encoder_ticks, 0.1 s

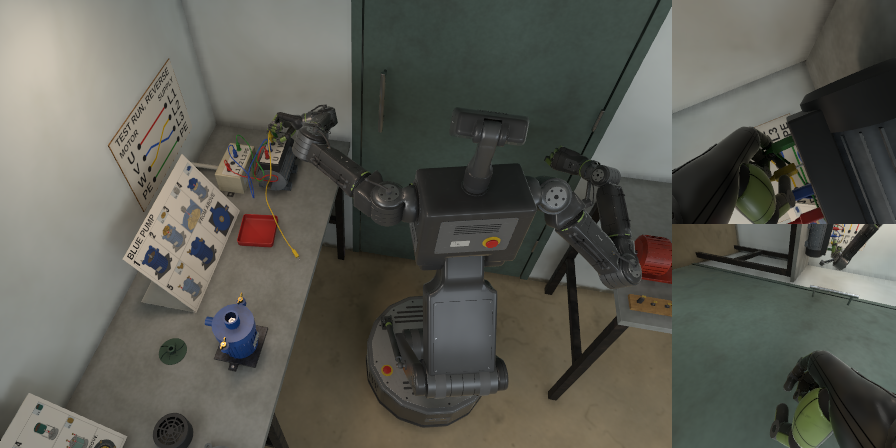R joints -42 40 52 131 89 -48 -101, 360 -424 965, 82 -31 -48, 35 94 0, 8, tips 17 31 106, 18 64 108, 7 43 74, -10 41 66, -22 39 59. L joints 94 44 -123 65 34 -98 43, 520 577 980, -56 77 -31, -79 -60 -7, 1, tips 17 -37 106, 18 -59 109, 6 -46 63, -11 -44 55, -22 -42 51. Torso joints 406. Base. Camera -823 371 2220, 61 -1 -80, -5 -100 -3
1568,2501,2635,3535,3065,1507,894,8,17,31,106,18,64,108,7,43,74,-10,41,66,-22,39,59,3117,2543,646,2786,2434,937,2538,1,17,-37,106,18,-59,109,6,-46,63,-11,-44,55,-22,-42,51,406,0,0,2048

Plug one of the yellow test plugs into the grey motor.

1569,2502,2635,3536,3063,1507,896,8,17,31,106,17,63,108,7,43,73,-10,41,65,-21,39,60,3113,2542,643,2786,2435,940,2535,0,20,-57,93,22,-39,95,6,-45,63,-11,-44,55,-22,-42,51,406,0,0,2048
